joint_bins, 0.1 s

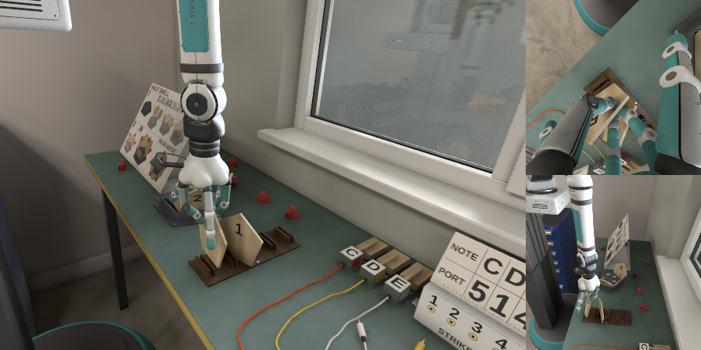R joints 47 64 112 0 3 -43, 335 -294 117, 0 0 -100, 100 -7 0, 2, tips 0 -8 145, 103 -33 138, 6 7 146, -5 7 146, -102 -33 138. Torso joints 986. Base. Camera 50 -834 486, 58 71 -40, 79 -60 7

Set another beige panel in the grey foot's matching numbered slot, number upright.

123 118 137 114 132 135 26 128 128 128 127 129 128 128 128 128 128 128 128 130 128 129 128 128 128 128
